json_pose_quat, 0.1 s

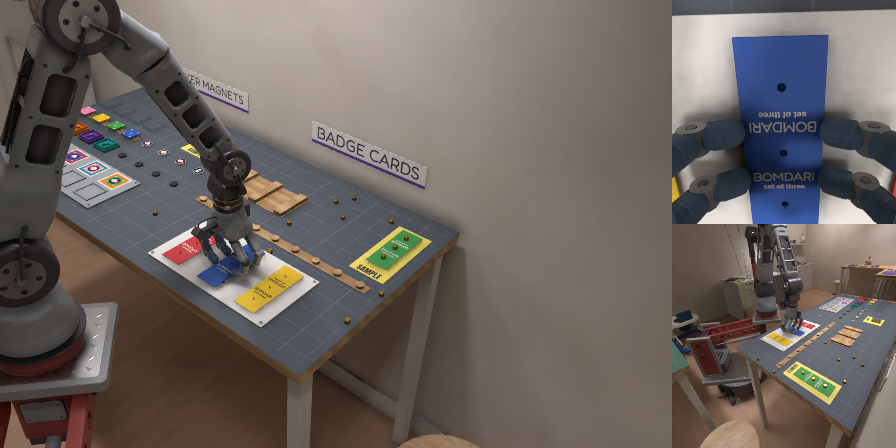R 461 -360 811, -2 0 -100, 75 66 -2, 46, tips 19 -32 132, 18 30 131, -18 31 131, -18 -31 131. Base. Camera -576 -355 1657, 80 -17 -58, -18 -98 5
{"arm": {"position": [0.461, -0.360, 0.811], "rotation": [0.009, -0.411, -0.912, 0.004], "gripper": 0.046, "thumb": [0.019, -0.032, 0.132], "index": [0.018, 0.030, 0.131], "middle": [-0.018, 0.031, 0.131], "ring": [-0.018, -0.031, 0.131]}, "base": [0.000, 0.000, 0.000]}

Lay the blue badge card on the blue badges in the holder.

{"arm": {"position": [0.461, -0.360, 0.809], "thumb": [0.019, -0.032, 0.133], "index": [0.018, 0.031, 0.131], "middle": [-0.018, 0.032, 0.131], "ring": [-0.018, -0.032, 0.131]}}
